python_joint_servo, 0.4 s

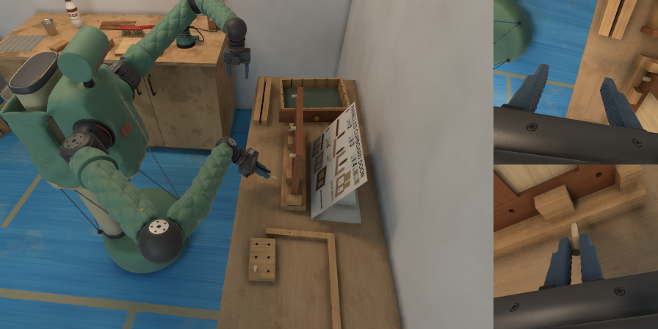R joints 102 49 -111 129 36 -78 -75, 747 -180 77, 77 -10 -63, -19 -98 -8, 12. L joints 121 51 -97 119 -66 95 -28, 621 199 301, 0 0 -100, 100 -8 0, 64. Torso joints 498. Base. Camera 721 -1030 1096, -4 66 -75, 100 3 -3
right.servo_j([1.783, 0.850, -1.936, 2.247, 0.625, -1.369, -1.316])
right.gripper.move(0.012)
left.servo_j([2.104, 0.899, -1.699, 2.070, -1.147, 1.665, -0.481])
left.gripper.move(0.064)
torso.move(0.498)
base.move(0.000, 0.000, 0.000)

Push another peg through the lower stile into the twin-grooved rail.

right.servo_j([1.711, 0.671, -1.993, 2.168, 0.232, -1.463, -1.237])
right.gripper.move(0.000)
left.servo_j([2.105, 0.900, -1.698, 2.072, -1.146, 1.665, -0.479])
